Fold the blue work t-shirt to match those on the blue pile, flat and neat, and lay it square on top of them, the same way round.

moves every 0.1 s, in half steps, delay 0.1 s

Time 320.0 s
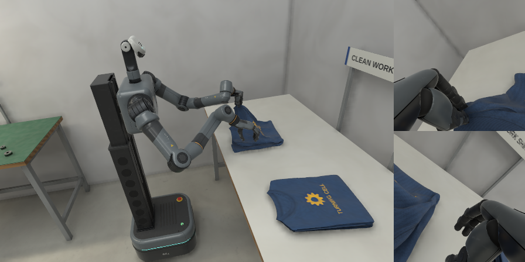C530 R557679526514599500599486496044t517516624i526577625m506577625r485577621e465661465 L558665614512598517444521420001t517465625i524448625m506448625r487453621e463659623

L541468526505516493500
L539468526507516493500
L539468526507518495500
L539468526505516495500
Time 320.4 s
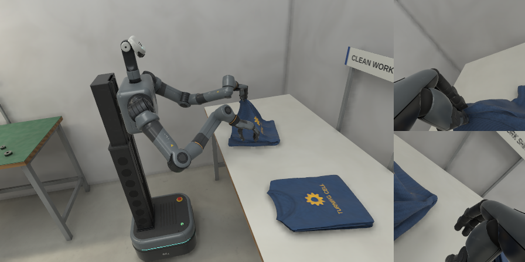C530 R557679526514599500599486496044t517516624i526577625m506577625r485577621e465661465 L567658620518596519435526429001t517465625i524448625m506448625r487453621e466654627

L541466526505516493500
L541468526505516493500
L539468526505516495500
L531476523505514495500e509478520
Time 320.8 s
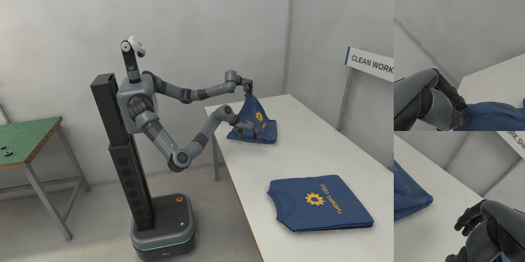C530 R557679526514599500599486496044t517516624i526577625m506577625r485577621e465661465 L576651626525595520428532439001t517465625i524448625m506448625r487453621e469649631

L525484520503512494500
L524490518503510494500
L524488518503510494500
L524486516501510494500
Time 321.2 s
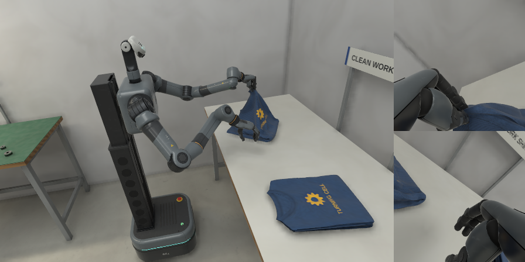C530 R557679526514599500599486496044t517516624i526577625m506577625r485577621e465661465 L583647630529593521424536447000t517465625i524448625m506448625r487453621e470646634

R500500500 L524486518501508496500
L522488517503508496500
L522488517503510494500
L524488516503510494500
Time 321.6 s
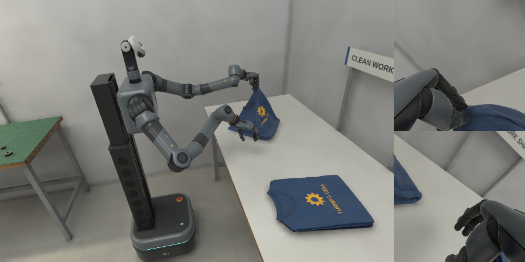C530 R557679526514599500599486496044t517516624i526577625m506577625r485577621e465661465 L589645634533592520421539452000t517465625i524448625m506448625r487453621e471643635

L522490515503508496500
L513494510
L504496503500502498500
hold
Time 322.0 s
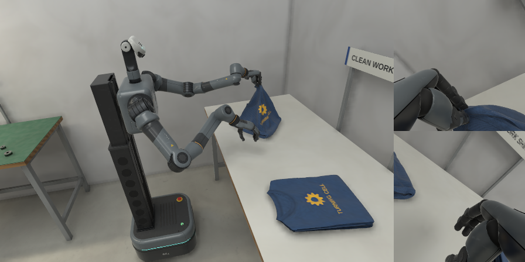C530 R557679526514599500599486496044t517516624i526577625m506577625r485577621e465661465 L593643637537591520420541457000t517465625i524448625m506448625r487453621e472640636

hold
hold
hold
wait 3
R497498518500496500500 L501496496
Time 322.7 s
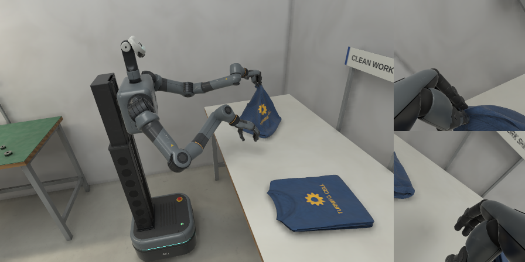C530 R557679526514599500599486496044t517516624i526577625m506577625r485577621e465661465 L593643637537591519420542458000t517465625i524448625m506448625r487453621e472641636

R495496534500490500500 L501494492500502500500
R494496544500488502500 L504492488
R493496549500486502500 L504492486500502500500
R492496557502484502500 L502492484500504500500
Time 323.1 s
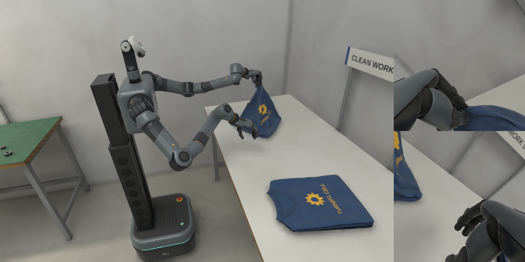C530 R556678533514599500599486502044t517516624i526577625m506577625r485577621e467661467 L594642636537591519419542459000t517465625i524448625m506448625r487453621e473640635

R489496559502484502500 L502492484
R491496563500484502500 L504490484500504498500
R490498567500484502500e524492530 L505490482
R490498571500484502500 L505488482500504498500
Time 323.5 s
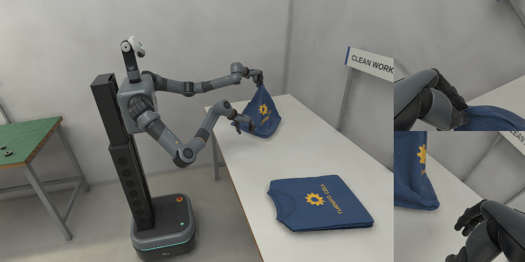C530 R555678546512599502598488514044t517516624i526577625m506577625r485577621e472661473 L595640632538591518418542461000t517465625i524448625m506448625r487453621e474639634

R489498573500484502500 L505488482
R491500577500482502500 L505488480500504500500
R492502580500482502500 L505488480500504500500
R494504580499484504500 L507488481500504498500
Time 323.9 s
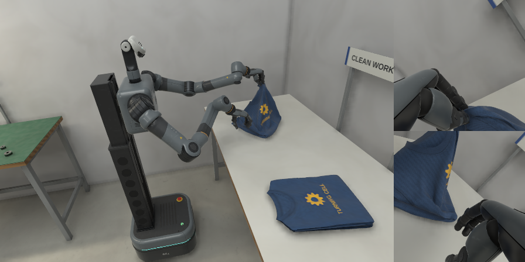C530 R553678562510600503596490527044t517516624i526577625m506577625r485577621e477659482 L596638628539590518418543463000t517465625i524448625m506448625r487453621e475638632

R496506582499484504500 L507488479500504498500
R498508583500484502500 L505488480500504500500
R500508581500486502500 L505488480500504500500
R500510581500486502500e520480555 L505486480500504498500
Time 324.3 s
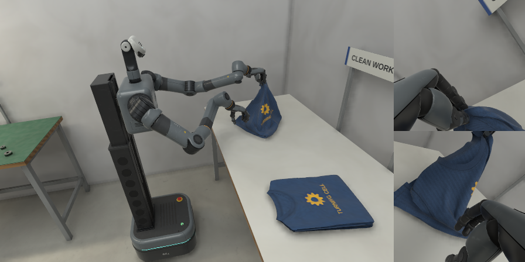C530 R552679581506600503592493538044t517516624i526577625m506577625r485577621e482657495 L597635624540590517417543466000t517465625i524448625m506448625r487453621e476636630

R501510579500486502500 L505486479500504498500
R500512573500486502500e517474551 L505490480500504500500
R500514571500486502500e520464545 L505490480500504500500
R502518567500488502500e515466547 L505488480500504498500
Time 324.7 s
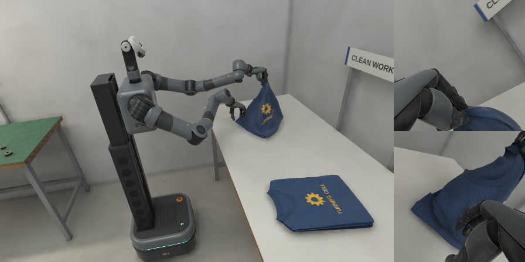C530 R552682598504600502588496548044t517516624i526577625m506577625r485577621e486652507 L599633619541590516416544468000t517465625i524448625m506448625r487453621e478635628

R503522563500490502500 L505488482500504498500
R502526557500490502500 L504490484500504500500
R502528555500490502500 L502490484
R503530549500492500500 L502492484500502500500
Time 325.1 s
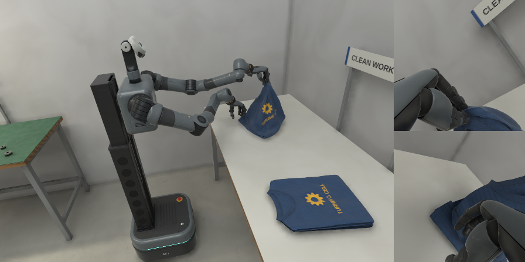C530 R553687612501600501583498556044t517516624i526577625m506577625r485577621e488646519 L600631615542590514415545471000t517465625i524448625m506448625r487453621e479633626

R504530545500492500500e493476549 L504492486500504498500
R502528539500494500500e496470544 L504492488
R504522531500496500500e494472540 L501492490
R504514517e497482524
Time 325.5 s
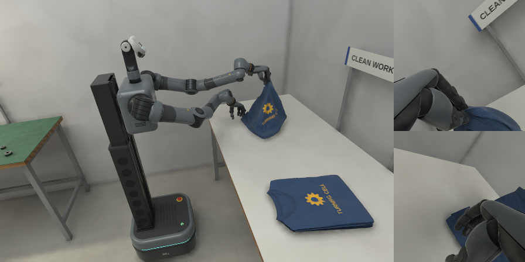C530 R554693623500600501580500561044t517516624i526577625m506577625r485577621e486640531 L601629612543589514415545472000t517465625i524448625m506448625r487453621e480632625

R501504504e499494506
hold
hold
hold
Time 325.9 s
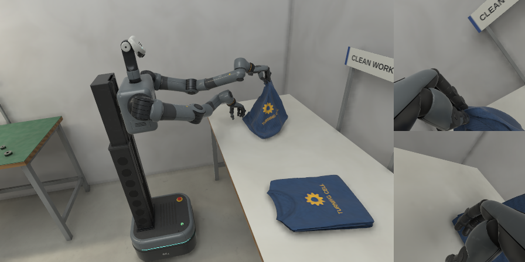C530 R554695625500600501579500561044t517516624i526577625m506577625r485577621e486638534 L601629612543589514415545473000t517465625i524448625m506448625r487453621e480632625

hold
hold
hold
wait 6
R498498500 L498498498 B501500500
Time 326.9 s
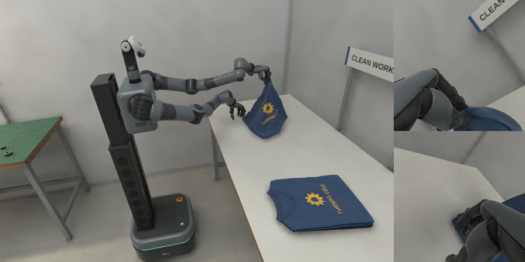C530 R554695625500600501579499561044t517516624i526577625m506577625r485577621e486638534 L601629612543589514415545472000t517465625i524448625m506448625r487453621e480632625

R494498499 L494498499 B503500500
R490500499 L490500499 B504500500
R486502498 L488502498 B506500500
R482500497 L482500497 B508500500
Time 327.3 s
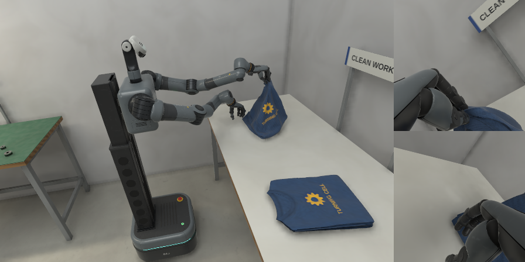C530 R554695625500600501579499561044t517516624i526577625m506577625r485577621e487639533 L601629612543589514415545472000t517465625i524448625m506448625r487453621e480633625

R480500495 L480498497 B510500500
R479500495 L479500495 B512500500
R474500498 L475498494e490512517 B513500500
R472500496 L472500496 B514500500
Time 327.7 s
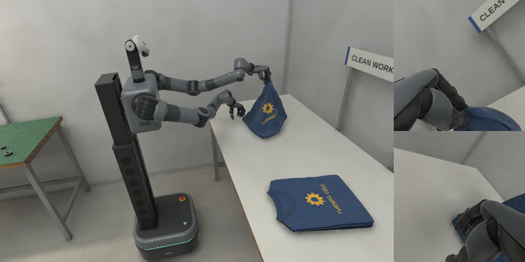C530 R554695625500600501579499561044t517516624i526577625m506577625r485577621e492641530 L601629611543589514415545473000t517465625i524448625m506448625r487453621e483636628

R470498496 L470500496 B515500500
R468500495 L470498496 B515500500
R470500496 L470498496 B515500500
R468500495 L468498495 B516500500
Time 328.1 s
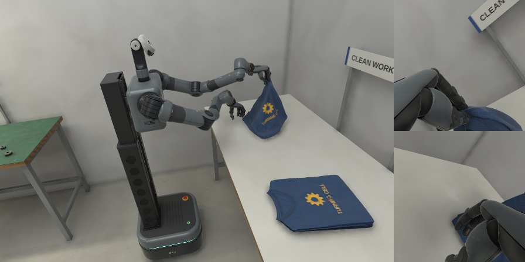C530 R554695625500600501579499561044t517516624i526577625m506577625r485577621e498644526 L601629612543589514415545473000t517465625i524448625m506448625r487453621e486639632

R468500495 L468498495 B516500500
R471500494 L470500496 B515500500
R470500496 L470498496 B515500500
R472498496 L472498496 B514500500
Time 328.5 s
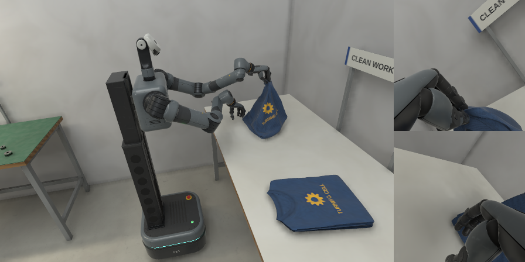C530 R554695625500600501579499561044t517516624i526577625m506577625r485577621e504647524 L601629612543589514415545473000t517465625i524448625m506448625r487453621e490643635

R474498496 L474498496 B513500500
R477500495 L476500497 B511500500
R480500497 L480498497 B510500500
R482500497 L482498497 B508500500
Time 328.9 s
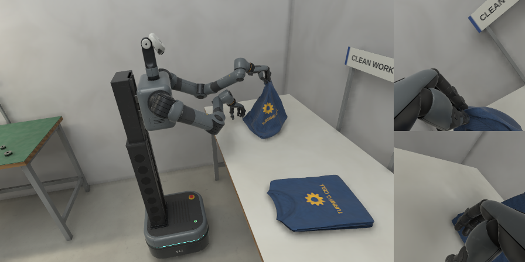C530 R554695625500600501579499561044t517516624i526577625m506577625r485577621e509650522 L601629612543589514415545473000t517465625i524448625m506448625r487453621e494646637

R486500498 L486498498 B507500500
R490498499 L490498499 B505500500
R494498499 L494498497
hold
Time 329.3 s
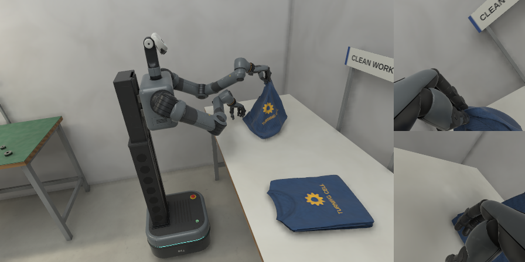C530 R554695625500600500579500561044t517516624i526577625m506577625r485577621e512651522 L601629612543589514415545473000t517465625i524448625m506448625r487453621e496648638

hold
hold
hold
hold
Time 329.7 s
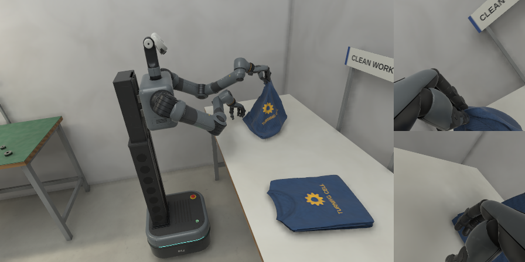C530 R554695625500600500579500561044t517516624i526577625m506577625r485577621e512651522 L601629612543589514415545473000t517465625i524448625m506448625r487453621e496648638

hold
hold
hold
hold
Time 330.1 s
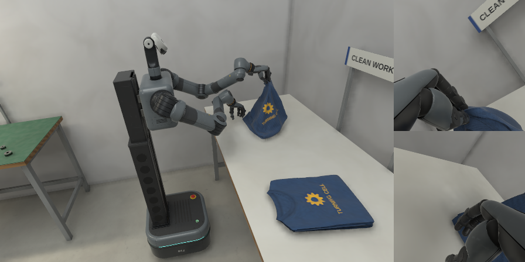C530 R554695625500600500579500561044t517516624i526577625m506577625r485577621e512651522 L601629612543589514415545473000t517465625i524448625m506448625r487453621e496648638

hold
hold
hold
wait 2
R506500503500504500500 L501500496
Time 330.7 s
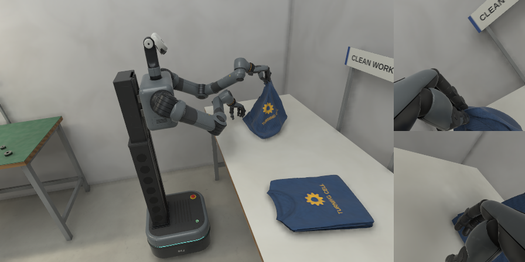C530 R554695625500600500579500561044t517516624i526577625m506577625r485577621e512651522 L601629612543589514415545473000t517465625i524448625m506448625r487453621e496648638

R513502508500506500500 L503500492500502500500
R518502513500508500500 L505500491500502502500
R520504513500510500500 L506500489500502502500
R522506515500512500500 L506500487500504502500
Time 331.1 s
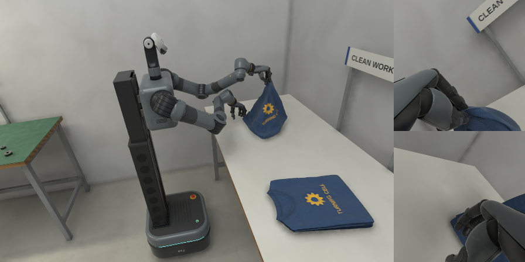C530 R557695626500600500582500558044t517516624i526577625m506577625r485577621e511650525 L602629610542590513415545473000t517465625i524448625m506448625r487453621e496647638

R526506514500512498500 L506500487
R526508514500512498500e502478529 L506500487498504502500
R526510514500514500500e506470529 L508500485498504502500
R529510512500514500500e506468531 L508500485500504502500
